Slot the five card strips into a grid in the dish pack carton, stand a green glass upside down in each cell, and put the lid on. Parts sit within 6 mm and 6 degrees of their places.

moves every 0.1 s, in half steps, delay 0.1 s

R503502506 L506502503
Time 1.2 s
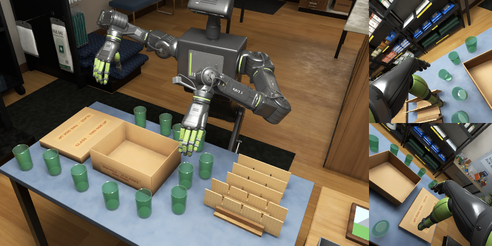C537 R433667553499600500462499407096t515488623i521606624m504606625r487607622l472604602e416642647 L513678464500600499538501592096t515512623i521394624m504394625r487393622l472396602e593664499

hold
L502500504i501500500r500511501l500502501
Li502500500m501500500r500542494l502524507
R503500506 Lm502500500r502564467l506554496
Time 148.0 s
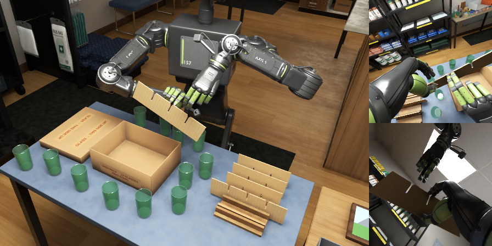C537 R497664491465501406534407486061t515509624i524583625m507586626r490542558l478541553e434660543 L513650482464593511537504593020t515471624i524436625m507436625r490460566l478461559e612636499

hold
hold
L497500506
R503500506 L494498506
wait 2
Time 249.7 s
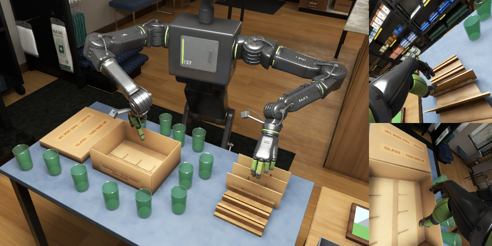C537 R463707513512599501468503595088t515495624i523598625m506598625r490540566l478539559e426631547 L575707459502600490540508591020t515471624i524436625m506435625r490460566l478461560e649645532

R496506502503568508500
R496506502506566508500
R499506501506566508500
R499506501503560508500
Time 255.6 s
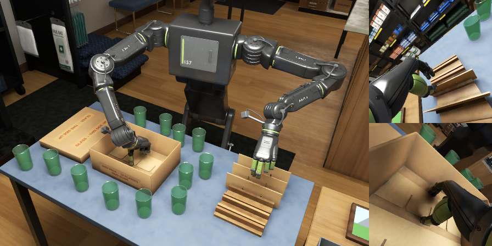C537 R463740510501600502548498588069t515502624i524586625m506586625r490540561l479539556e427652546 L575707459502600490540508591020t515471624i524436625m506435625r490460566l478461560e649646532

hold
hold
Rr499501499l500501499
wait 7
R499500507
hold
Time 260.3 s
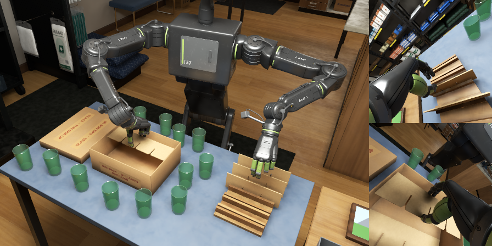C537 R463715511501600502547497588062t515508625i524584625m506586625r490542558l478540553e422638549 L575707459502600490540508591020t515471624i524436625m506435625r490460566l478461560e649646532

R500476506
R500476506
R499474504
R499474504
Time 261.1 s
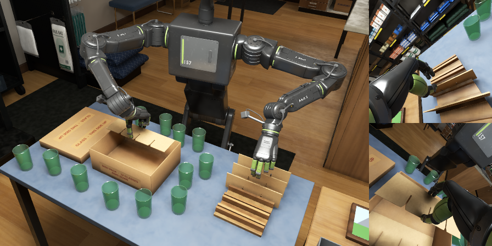C537 R463704511501600502547497588062t515508625i524584625m506586625r490542558l478540553e420632551 L575707459502600490540508591020t515471624i524436625m506435625r490460566l478461560e649646532

hold
hold
R500490506 L499494504
R500476506 L497486506501500501500
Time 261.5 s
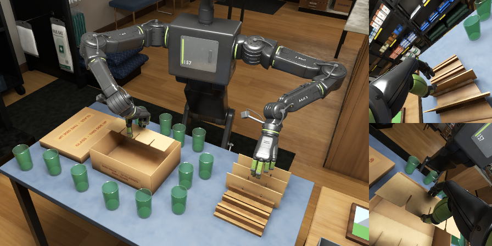C537 R462703511501600503547497588062t515508625i524584625m506586625r490542558l478540553e420632551 L575707459502600490540508591020t515471624i524436625m506435625r490460566l478461560e649646532

R499460504e519488483 L497476509
R499450504e517482488 L496470510501498501500
R500446506e518482487 L496470510
R500448506 L496468510501498501500
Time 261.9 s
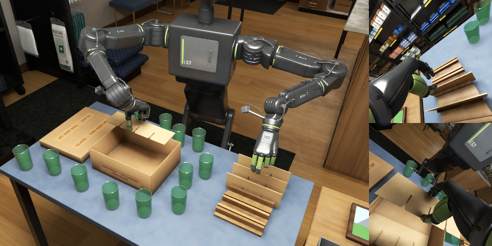C537 R462694511501600502547498588062t515508625i524584625m506586625r490542558l478540553e420627552 L574702460501600492539507592020t515471624i524436625m506435625r490460566l478461560e649645532

R499448504 L496468510
R499448504 L495468509503498500500
R502454504496500502500 L495470509
R503462503492500506500 L495468509501500501500
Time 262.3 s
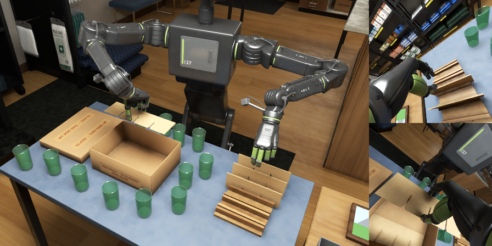C537 R463682511501600502547498588062t515508625i524584625m506586625r490542558l478540553e420621554 L573695461501600493538506592020t515471624i524436625m506435625r490460566l478461560e650644533

R506474503483502512500 L496468510501500501500
R509484503478502518500 L496468510501498501500
R507490501475502520500 L496468510501498501500
R507492501475502520500 L496468510501498501500
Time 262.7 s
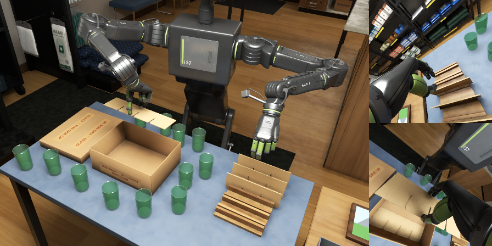C537 R464676510490599489547515587062t515508625i524584625m506586625r490542558l478540553e420615557 L572687463500600494537505593020t515471624i524436625m506435625r490460566l478461560e650642533

R507490501476502519500 L495468509501498501500
R508490500474500519500 L493470510
R508492500474500519500 L495468509503500500500
R509492503476502519500 L496468510503498500500
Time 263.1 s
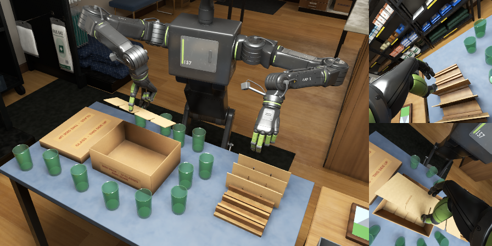C537 R465674508475592470543539581062t515508625i524584625m506586625r490542558l478540553e421609559 L571680464499600496536504593020t515471624i524436625m506435625r490460566l478461560e649642532

R509492503476502519500 L496468510501498501500
R508492500474502519500 L495468509501498501500
R508492500474502519500 L495468509
R510492501475502520500e531478485 L495466509501500501500
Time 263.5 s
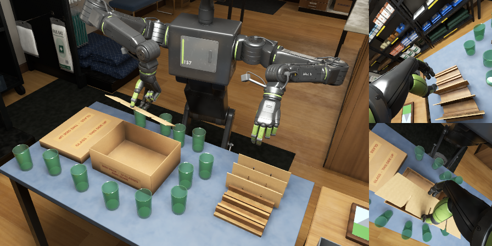C537 R466671507460578452536562570062t515508625i524584625m506586625r490542558l478540553e425601561 L570672466499600497535503594020t515471624i524436625m506435625r490460566l478461560e648640530

R508492500476500519500 L496468510503498503500
R508492500476500519500 L496468510
R507494501475502520500 L493468510
R507494501474502519500 L493468510501500501500
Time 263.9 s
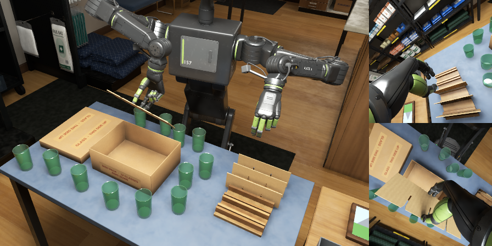C537 R468669505448560439526579556062t515508625i524584625m506586625r490542558l478540553e431594560 L569665467498600499534502594020t515471624i524436625m506435625r490460566l478461560e647639528

R508494500475502518500 L495468509503498503500
R508494500476502519500 L496468510e474490467
R508494500475502520500 L496466510503498500500e476488467
R507494498475502520500 L496466510
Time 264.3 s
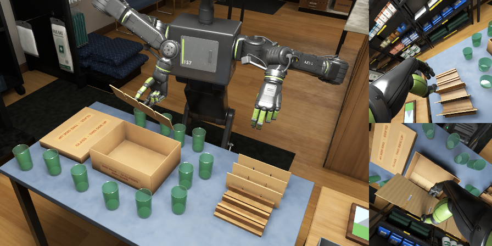C537 R469666504440539430513591539062t515508625i524584625m506586625r490542558l478540553e440589558 L569658469497600501533500595020t515471624i524436625m506435625r490460566l478461560e645637526

R507494498476500519500 L493468510501500501500
R506496500476500519500e532512469 L488470510501500501500
R504498501481502515500e519524468 L462470514501502501500
R504500501489502509500 L431470517504508501500
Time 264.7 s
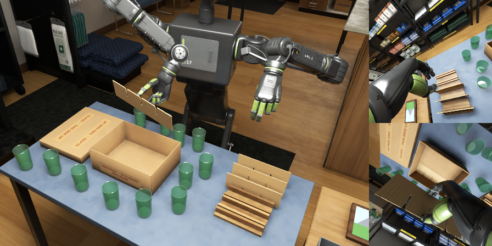C537 R470664503436519426501597524062t515508625i524584625m506586625r490542558l478540553e447588555 L567652470496600502532500595020t515471624i524436625m506435625r490460566l478461560e644635524

R500500503494500503500e499522480 L399472520506512503500
R499500504e491520486 L377476522506514503500
R499502504500500500500 L368478523506516503500
L369476525507516504500e384476431
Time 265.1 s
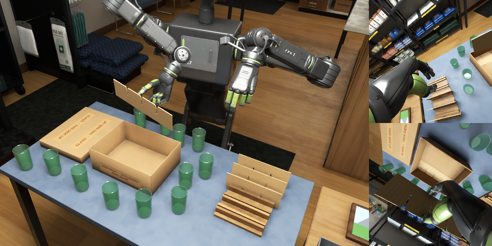C537 R470664502435515426499598520062t515508625i524584625m506586625r490542558l478540553e448589553 L544646474495600507541496591020t515471624i524436625m506435625r490460566l478461560e629631509

L373474526506516506500e382476444
L372476527504516504500e379478454
L371476526504516504500
L369476525507516504500
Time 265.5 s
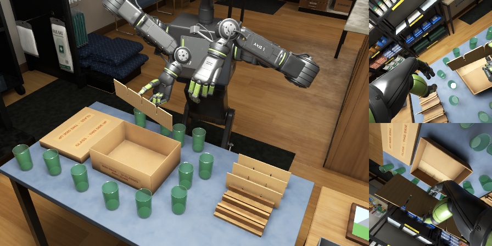C537 R470664502435514426498598520062t515508625i524584625m506586625r490542558l478540553e448589552 L512640479494599513553493584020t515471624i524436625m506435625r490460566l478461560e599623496

L369478525507516504500
L375482525504516504500
L402496522502512504500
L434514520503508503500
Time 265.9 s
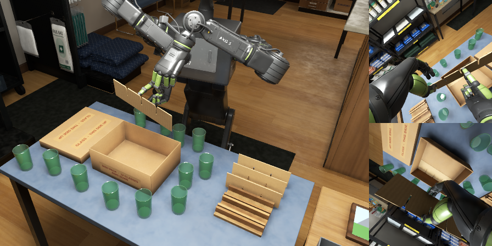C537 R470664502435515426499598520062t515508625i524584625m506586625r490542558l478540553e448589552 L488636483494598518562490578020t515471624i524436625m506435625r490460566l478461560e580619495

L468534516e467526497
L493546513500502503500e493530493
L503542508
L503532508
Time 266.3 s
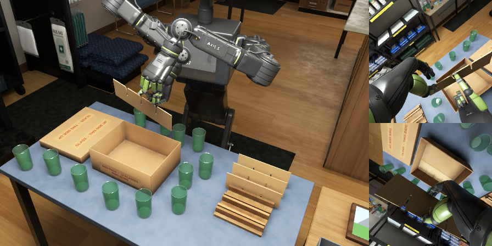C537 R470664502435514426499598520062t515508625i524584625m506586625r490542558l478540553e448589552 L481644486493598519564490576020t515471624i524436625m506435625r490460566l478461560e573622495

hold
L500506506
hold
hold
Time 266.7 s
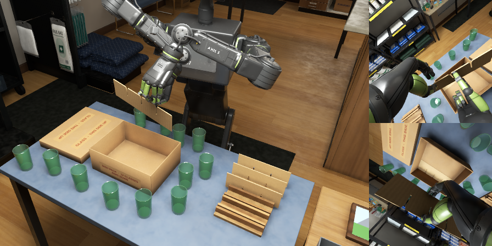C537 R470664502435515426499598520062t515508625i524584625m506586625r490542558l478540553e448589552 L481647486493598519564490576020t515471624i524436625m506435625r490460566l478461560e574624494

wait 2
R504500504
R506502506 L502498504
R506502506
hold
L499500504
